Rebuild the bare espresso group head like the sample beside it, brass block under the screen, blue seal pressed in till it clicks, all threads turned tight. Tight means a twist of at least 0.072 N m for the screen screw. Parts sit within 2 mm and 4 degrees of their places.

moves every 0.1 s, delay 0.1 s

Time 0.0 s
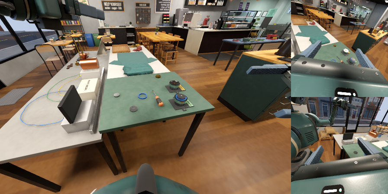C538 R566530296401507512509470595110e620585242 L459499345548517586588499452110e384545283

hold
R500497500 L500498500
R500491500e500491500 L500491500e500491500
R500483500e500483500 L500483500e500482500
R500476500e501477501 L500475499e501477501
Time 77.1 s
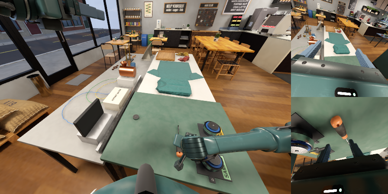C538 R551625313521584551408500539059e612562283 L459499345548517586588499452110e384545283

R493510497502491500500
R496509498
R499506499
hold
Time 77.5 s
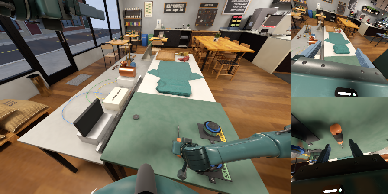C538 R547629312514582556403500524059e612564282 L459499345548517586588499452110e384545283

R500501500
hold
hold
hold
R501507500
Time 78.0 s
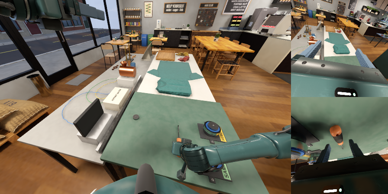C538 R547630312514582556403500524059e612565282 L459499345548517586588499452110e384545283

R501515501500500500497
R501519500e494501505
R499519499499500500492e491493513
R499514500e489490515
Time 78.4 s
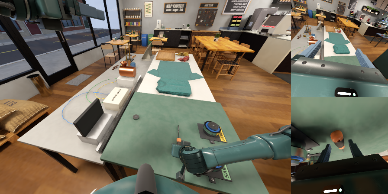C538 R548636312514582556403500524052e610566283 L459499345548517586588499452110e384545283

R500509500e492492511
R501504500e496496505
R500502500500500500500e498499502
hold
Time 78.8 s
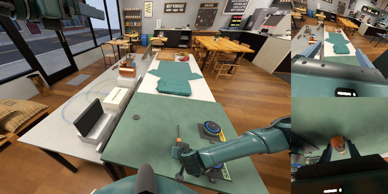C538 R548639312514582555403500524048e607562287 L459499345547517586588499452110e384545283

R500500500500500500460
R500500500500500500460
R500500500500500500460
R500500500500500500464
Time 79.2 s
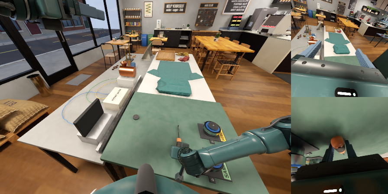C538 R548640312514582556403500524033e607563287 L459499345548517586588499452110e384545283

hold
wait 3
R501491500
R501481500499501500500
R498469502494505501500
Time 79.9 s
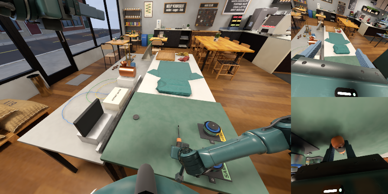C538 R548639312514582555403500524032e608562287 L459499345548517586588499452110e384545283

R495460504489510503500
R495452508485513505500
R497448510482515506500
R502447513481516508500
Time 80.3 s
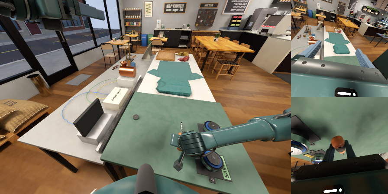C538 R546623314516590541407500536032e609552289 L459499345547517586588499452110e384545283

R506449515481517510500
R513452517482518512500
R518454518482518513500
R524457520482518514500
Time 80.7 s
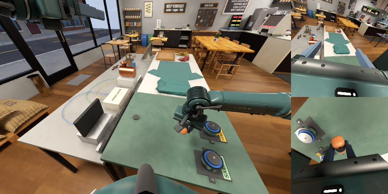C538 R548601320508599512419499559032e613541286 L459499345548517586588499452110e384545283

R528461521483518515500
R533466521485518516500
R538471521486519517500
R542476520487519519500
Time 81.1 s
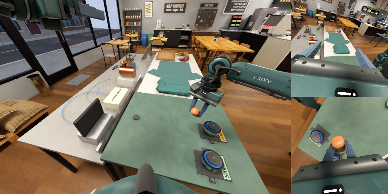C538 R560584329485598489438499578032e618538280 L459499345548517586588499452110e384545283

R545481519488518520500e509500488 Le500499500
R547487517490518520500
R548491516491519521500
R546497512493518521500
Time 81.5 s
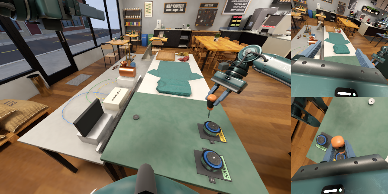C538 R579575336453586481461499592032e622539275 L459499345548517586588499452110e384545283

R542502509495517519500
R534506506496514516500
R526507504497511513500
R514509502499506507500
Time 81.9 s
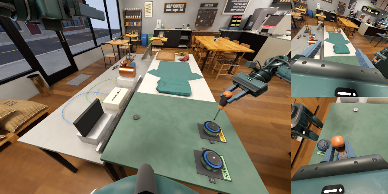C538 R597575340427567490485499599032e624543272 L459499345548517586588499452110e384545283

R506510500
R501507499
hold
hold
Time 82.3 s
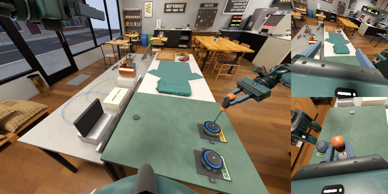C538 R601579340422562493490499600032e624545272 L459499345548517586588499452110e384545283

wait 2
R500500500
R500502498
R500504496
R501504495
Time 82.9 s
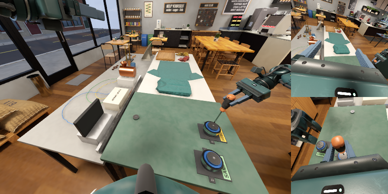C538 R601580340422563493490499599032e624545272 L459499345548517586588499452110e384545283

R501504496
R499504498
R499505499
R499506500
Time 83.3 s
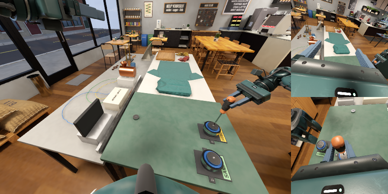C538 R600581338422563493490499599032e625546270 L459499345548517586588499452110e384545283

R500506500
R499505500
R499505499
R500500500
